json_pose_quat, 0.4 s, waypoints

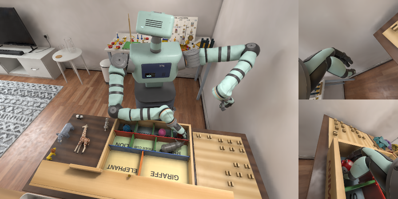R 433 129 35, -15 18 -97, 77 64 0, 31, tips 13 16 104, 20 60 105, 5 61 105. L 333 405 160, -25 -3 -97, 13 -99 0, 15, tips 13 -25 104, 20 -53 105, 5 -53 105. Base. Camera 881 -86 818, -70 4 -71, 6 100 -1
{"right": {"position": [0.433, 0.129, 0.035], "rotation": [0.109, -0.420, -0.900, -0.051], "gripper": 0.031, "thumb": [0.013, 0.016, 0.104], "index": [0.020, 0.060, 0.105], "middle": [0.005, 0.061, 0.105]}, "left": {"position": [0.333, 0.405, 0.160], "rotation": [0.008, 0.990, 0.064, -0.129], "gripper": 0.015, "thumb": [0.013, -0.025, 0.104], "index": [0.020, -0.053, 0.105], "middle": [0.005, -0.053, 0.105]}, "base": [0.000, 0.000, 0.000]}

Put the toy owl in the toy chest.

{"right": {"position": [0.433, 0.130, 0.036], "gripper": 0.032, "thumb": [0.013, 0.015, 0.104], "index": [0.020, 0.061, 0.105], "middle": [0.005, 0.062, 0.105]}, "left": {"rotation": [0.006, 0.990, 0.064, -0.128], "thumb": [0.013, -0.026, 0.104], "index": [0.019, -0.054, 0.107], "middle": [0.005, -0.053, 0.106]}, "base": [0.000, 0.000, 0.001]}
